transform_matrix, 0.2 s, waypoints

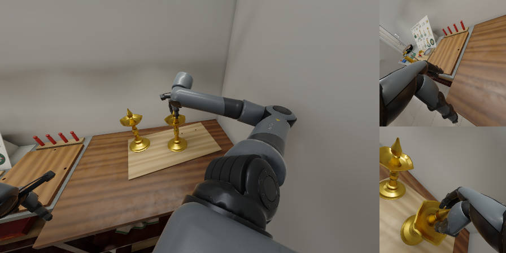R 408 -580 253, -2 0 -100, 74 -67 -1, 37, tips 17 21 123, 26 74 125, 6 74 125, -13 42 60. L 605 -18 159, 0 0 -100, -100 0 0, 96, tips 17 13 122, 29 -106 123, 6 -107 125, -18 -107 121. Base. Head -65 38. Camera 86 -79 622, 33 -72 -61, -91 -42 0
right matrix: 0.668 0.744 -0.018 0.408 0.744 -0.668 0.001 -0.580 -0.011 -0.014 -1.000 0.253; gripper: 0.037; thumb: 0.017 0.021 0.123; index: 0.026 0.074 0.125; middle: 0.006 0.074 0.125; ring: -0.013 0.042 0.060
left matrix: 0.000 -1.000 0.000 0.605 -1.000 0.000 0.000 -0.018 0.000 0.000 -1.000 0.159; gripper: 0.096; thumb: 0.017 0.013 0.122; index: 0.029 -0.106 0.123; middle: 0.006 -0.107 0.125; ring: -0.018 -0.107 0.121
base: 0.000 0.000 0.000
head: -1.135 0.658

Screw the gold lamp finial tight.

right matrix: 0.249 0.968 -0.010 0.409 0.968 -0.249 -0.002 -0.581 -0.004 -0.009 -1.000 0.253; gripper: 0.038; thumb: 0.017 0.020 0.123; ring: -0.013 0.041 0.065
left matrix: 0.000 -1.000 0.000 0.605 -1.000 0.000 0.001 -0.018 -0.001 0.000 -1.000 0.160
base: 0.000 0.000 0.001
head: -1.127 0.662
